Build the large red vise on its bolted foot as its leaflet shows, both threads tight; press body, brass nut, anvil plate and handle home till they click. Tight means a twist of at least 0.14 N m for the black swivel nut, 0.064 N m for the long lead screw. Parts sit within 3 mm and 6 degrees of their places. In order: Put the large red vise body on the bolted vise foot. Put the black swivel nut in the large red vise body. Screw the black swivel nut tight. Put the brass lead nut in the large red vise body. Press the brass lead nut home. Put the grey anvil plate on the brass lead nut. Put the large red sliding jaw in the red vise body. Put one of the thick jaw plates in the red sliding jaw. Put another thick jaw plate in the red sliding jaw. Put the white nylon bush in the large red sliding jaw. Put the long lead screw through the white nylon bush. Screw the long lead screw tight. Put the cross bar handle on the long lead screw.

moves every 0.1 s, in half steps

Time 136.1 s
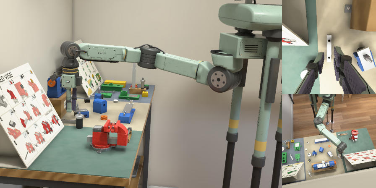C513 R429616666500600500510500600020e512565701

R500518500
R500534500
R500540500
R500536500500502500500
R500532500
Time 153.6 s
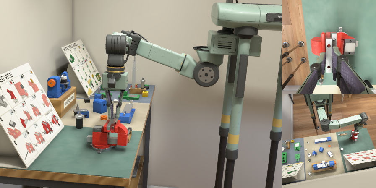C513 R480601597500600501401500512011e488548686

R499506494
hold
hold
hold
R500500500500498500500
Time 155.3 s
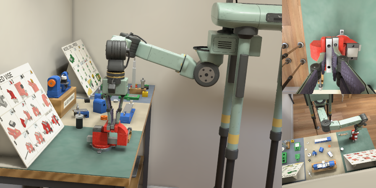C513 R480605596500600500401500511011e488550686

R500500500500500500507
hold
hold
R500494502502502500500
R501478510502510500500
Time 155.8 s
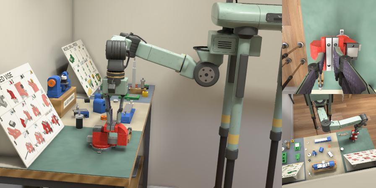C513 R480604596500600500401500512018e488550686

R502470525502520502500
R505476547501536508500
R508484568498548512503
R508490582494552513500e523486592
R507492592490554515500e521512602
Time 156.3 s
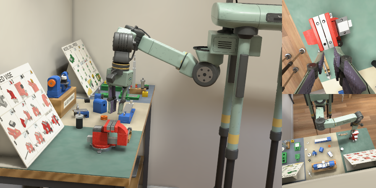C513 R481599610492600500411493545022e492543700

R506492596488552514500e531512606
R505492600488552512500e547498608
R505494602489554506500e555496603
R505496604490556502500e562500600
R504498606490556499500e567504595
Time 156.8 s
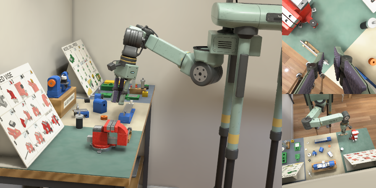C513 R482597637481598495445493583021e505544730

R503500602493554495500e567506583
R503502600495556491500e566506573
R504502598498556490500
R504502596498554490500
R504506596499554492500
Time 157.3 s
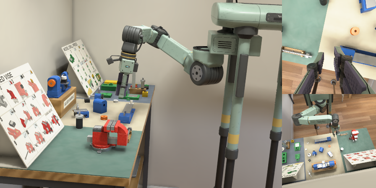C513 R483597664486599499493500600021e523546749

R504508596499556494500
R504510594499558496500
R505510590500556498500
R507512592502556500500e570502531
R507514590506556501500e562496521
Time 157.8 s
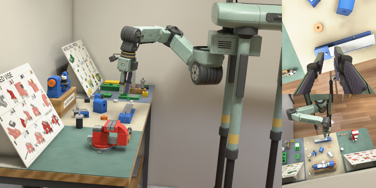C513 R484600690489599504545501590021e543547761

R508516584512554500500e549484511
R510518580518554501500
R511518576524552504500
R513520577528550504500
R513520573530546504500e499494496
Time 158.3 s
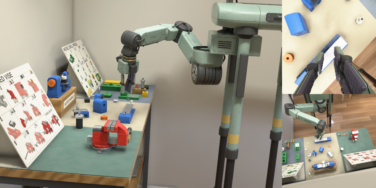C513 R487605712494597525582491557021e553540761

R512522569532546505500e488508500
R512524569533546507500e487494494
R514526567535546511500
R517528563532544513500
R515532561530542517500
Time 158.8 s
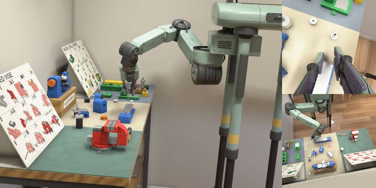C513 R491612730503585552598488514021e551538760

R512532554526538518500
R508528540518528517500
R504524525510518512500
R502514510503508507500
hold
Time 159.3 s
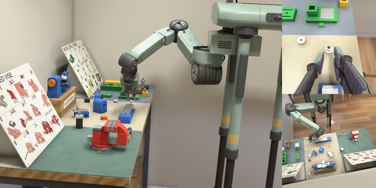C513 R493618739506578563599500490021e550539760

R500498500500500500500
hold
R499508506
R501524518
R504538529
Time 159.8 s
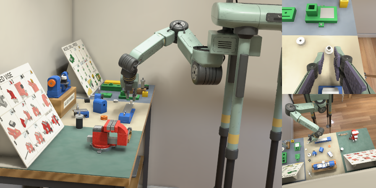C513 R493621741506578563599500490021e550540761

R503538531
R502530525
hold
hold
hold
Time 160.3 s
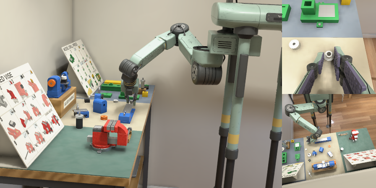C513 R493627746506578563599500490021e552543762

R500500500500500500478
hold
hold
hold
hold
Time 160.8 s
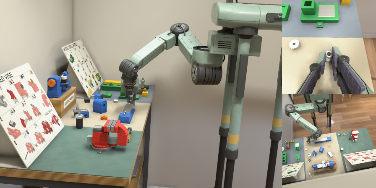C513 R493627746506578563599500490013e552543762

hold
hold
hold
hold
hold
